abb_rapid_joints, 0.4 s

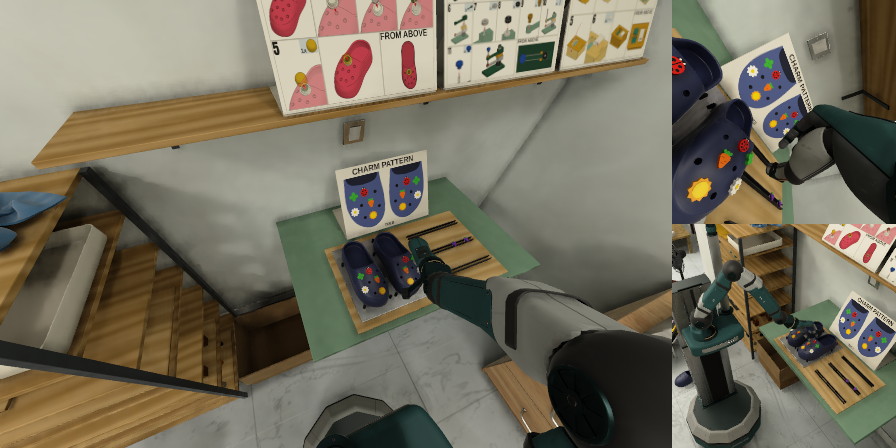R joints -61 29 120 -30 -27, 351 520 997, 45 24 -86, 10 94 32, 16, tips 15 25 125, 15 68 126, 6 43 74. Torso joints 670. Base. Head 70 50. Camera -34 245 1618, 22 60 -77, 94 -34 0
MoveAbsJ [-60.9,29.2,120.1,-29.7,-27.4], vmax, fine, tool0;
g_MoveTo 15.7;
Set_thumb [14.9,25.0,124.7];
Set_index [15.2,68.1,125.6];
Set_middle [6.4,43.3,73.8];
Set_torso [670.5];
Set_base [0.0,0.0,0.0];
Set_head [69.9,50.1];

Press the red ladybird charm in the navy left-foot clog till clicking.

MoveAbsJ [-57.9,22.2,114.7,-17.3,-27.2], vmax, fine, tool0;
g_MoveTo 16.0;
Set_thumb [15.0,25.6,124.7];
Set_index [15.0,68.4,125.5];
Set_middle [6.3,43.3,73.9];
